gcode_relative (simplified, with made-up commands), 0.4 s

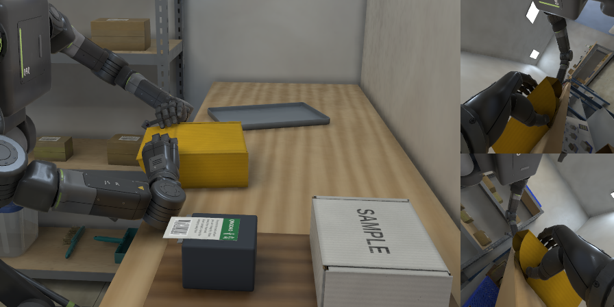R 403 -126 873, 9 90 -42, -34 43 84, 63, tips 15 9 124, 21 88 125, 4 85 125, -13 82 121, -27 84 109. L 385 109 876, 23 -87 -43, 27 48 -83, 64, tips 14 -6 125, 21 -85 125, 4 -85 125, -12 -85 122, -27 -86 109. Base. Camera 590 -1313 1302, -3 95 -32, 100 3 1

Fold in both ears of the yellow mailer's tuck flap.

T1 G91 G1 X0.4 Y-3.6 Z0.4 A0.0 B0.0 C0.0 S48.3
T1 M100 (thumb) 0.5 -3.2 0.0
T1 M100 (index) -0.2 1.0 -0.2
T2 G91 G1 X0.0 Y4.2 Z-0.3 A0.0 B0.0 C0.0 S48.4
T2 M100 (thumb) 0.9 -4.1 0.1
T2 M100 (middle) 0.0 1.9 0.0
T2 M100 (ring) 0.0 2.0 0.0
T2 M100 (little) 0.0 1.0 0.0
